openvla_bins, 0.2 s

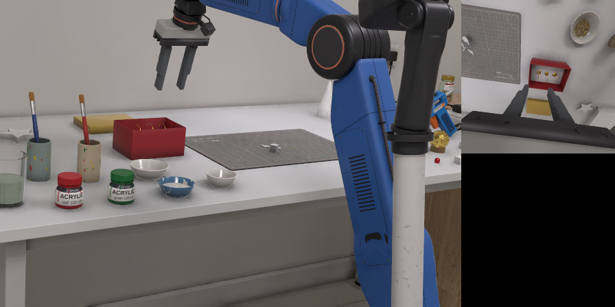R -151 -174 1914, -26 82 52, -84 7 -53, 50. Camera 552, 9 -96 -27

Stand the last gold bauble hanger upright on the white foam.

131 118 122 128 128 128 100
